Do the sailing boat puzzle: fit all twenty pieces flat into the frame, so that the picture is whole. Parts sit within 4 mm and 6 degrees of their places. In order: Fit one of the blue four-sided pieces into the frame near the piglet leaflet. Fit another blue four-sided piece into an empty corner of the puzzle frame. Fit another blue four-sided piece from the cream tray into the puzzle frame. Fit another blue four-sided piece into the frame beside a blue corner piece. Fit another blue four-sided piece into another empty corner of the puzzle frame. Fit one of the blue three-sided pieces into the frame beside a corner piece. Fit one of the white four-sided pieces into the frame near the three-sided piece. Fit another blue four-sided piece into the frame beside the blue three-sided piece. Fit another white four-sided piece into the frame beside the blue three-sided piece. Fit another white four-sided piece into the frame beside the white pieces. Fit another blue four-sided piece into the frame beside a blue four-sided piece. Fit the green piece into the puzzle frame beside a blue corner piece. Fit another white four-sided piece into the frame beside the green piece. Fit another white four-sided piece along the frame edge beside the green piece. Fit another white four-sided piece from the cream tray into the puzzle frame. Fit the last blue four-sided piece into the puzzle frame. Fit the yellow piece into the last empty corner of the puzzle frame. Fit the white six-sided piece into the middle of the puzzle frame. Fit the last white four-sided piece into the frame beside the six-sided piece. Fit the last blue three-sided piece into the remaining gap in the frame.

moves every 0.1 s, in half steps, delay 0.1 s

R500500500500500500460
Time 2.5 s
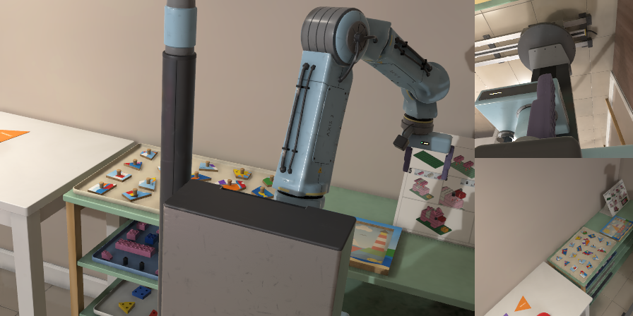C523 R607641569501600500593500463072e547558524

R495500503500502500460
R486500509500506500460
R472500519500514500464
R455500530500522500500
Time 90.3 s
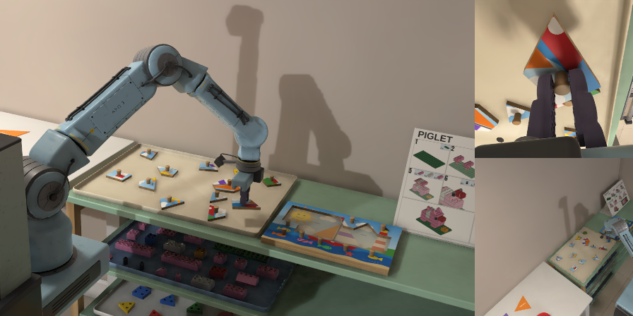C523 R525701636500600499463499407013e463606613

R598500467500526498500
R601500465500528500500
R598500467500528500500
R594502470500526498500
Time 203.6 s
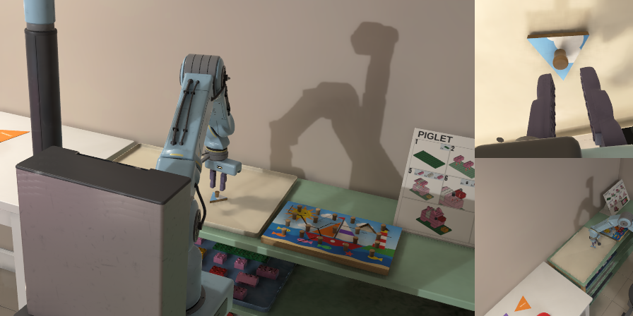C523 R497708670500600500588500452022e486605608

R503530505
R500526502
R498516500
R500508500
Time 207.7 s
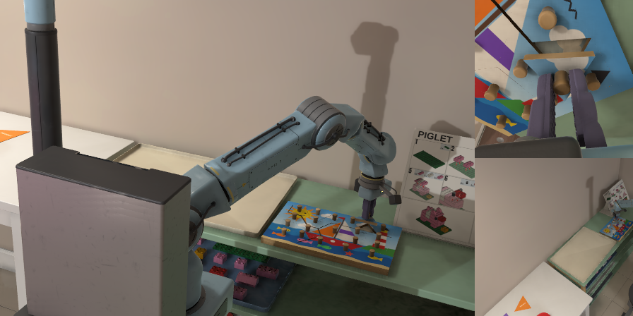C523 R604704628501600499570500571013e553619574

hold
R500512500
R500522500
R500524500
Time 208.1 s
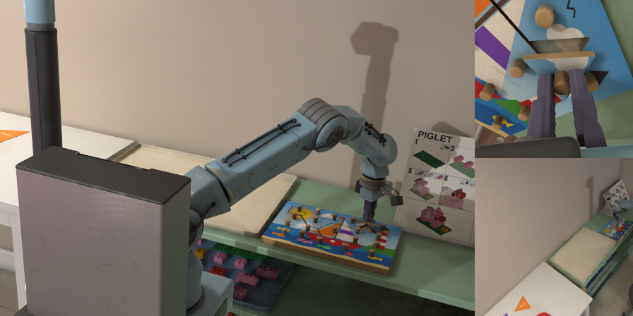C523 R604706628501600499570500571013e554620574

R500516500
R500512500
R500508500
R500508500
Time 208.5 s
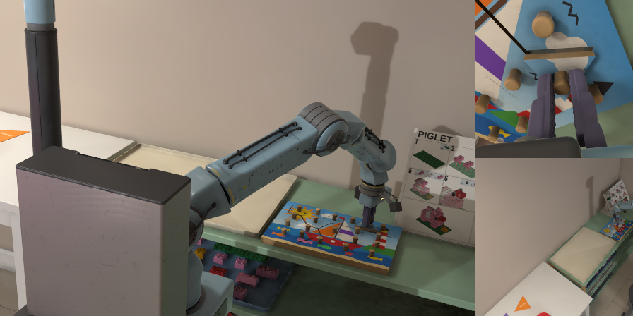C523 R604709628501600499570500571013e554622575

R500508500
R498508500
R496508499
R498506500
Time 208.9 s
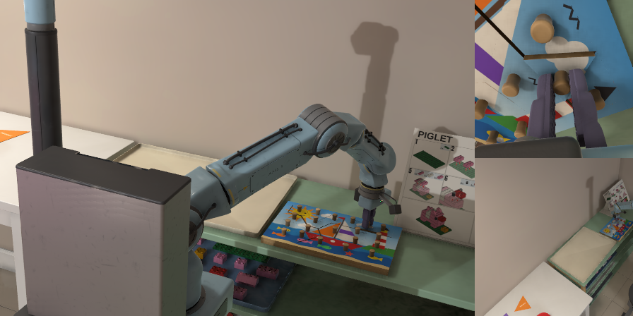C523 R604711628501600499570500571013e554622575

R500504500
hold
hold
hold
R500500500498500500510
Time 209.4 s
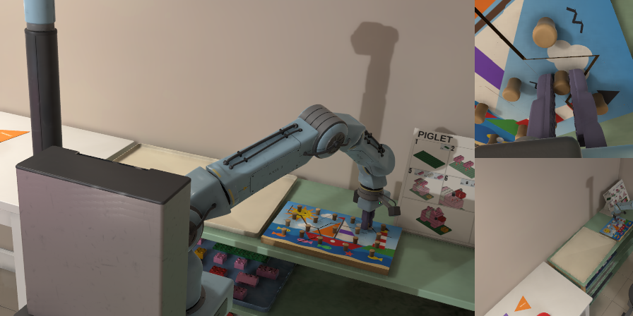C523 R604712628501600499570500571013e554623575

R500500500498500500509
R500500500
hold
hold
R498496498
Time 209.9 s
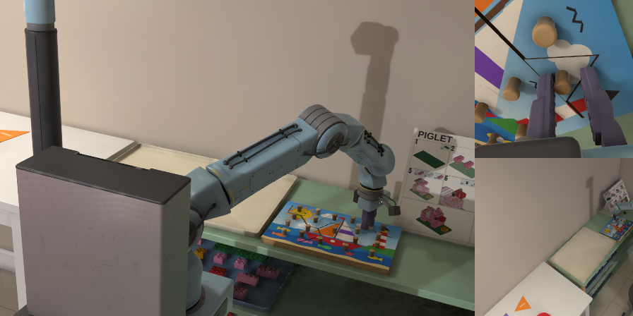C523 R604712628501600499570500571022e554623575

R496486497
R498474498
R498458500
R498438498
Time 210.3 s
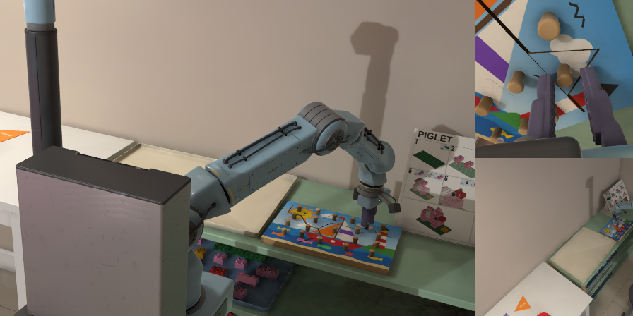C523 R604708627501600498570500571022e553619574

R491424492500498500521
R481418482
R467424469e479424461
R453436458
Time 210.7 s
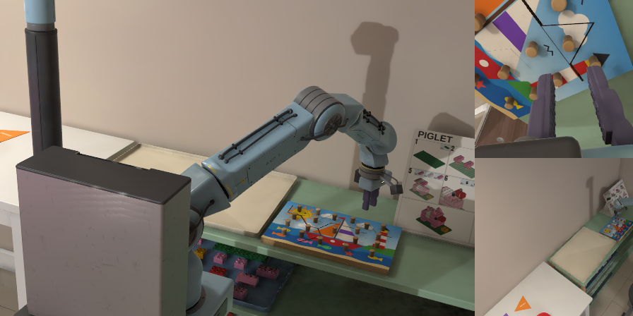C523 R601691624502600499569500572040e549605569

R441458447
R434480440
R431496437
R431500435
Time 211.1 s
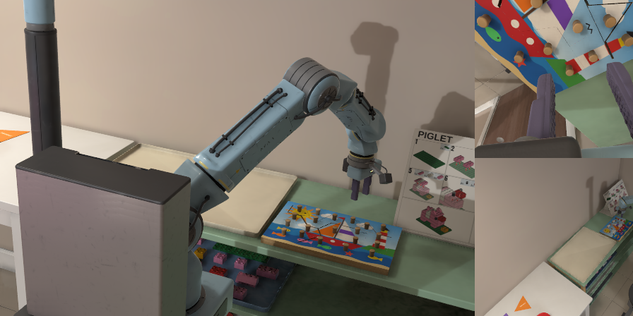C523 R588684613502600499570500572043e541588559

R429500437
R433500438
R438500443
R452498454
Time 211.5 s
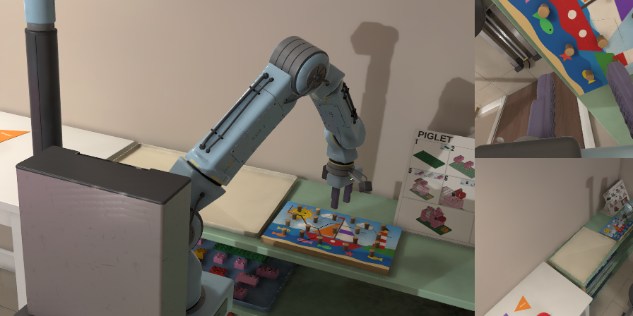C523 R571683597502600499570500572043e533577551

R464500466
R475500481
R486500489
hold
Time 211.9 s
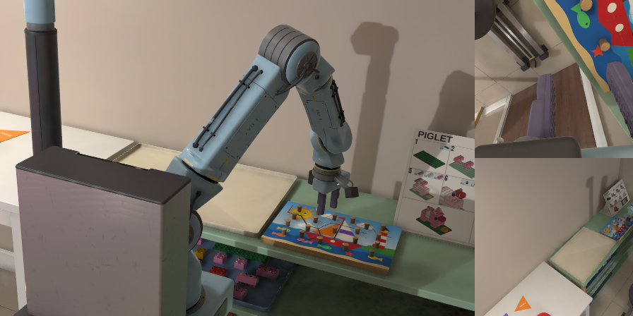C523 R565683592501600499570500572043e529574548

hold
hold
hold
hold
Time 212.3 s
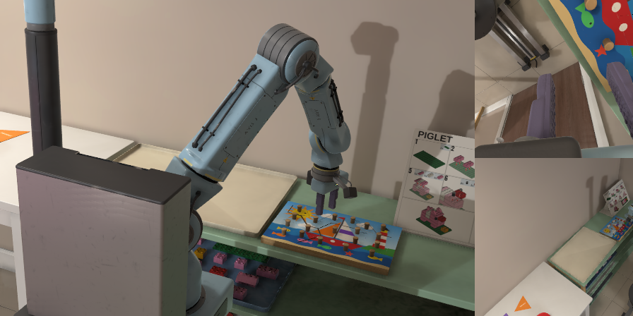C523 R565683592501600499570500572043e529574548

hold
hold
hold
hold
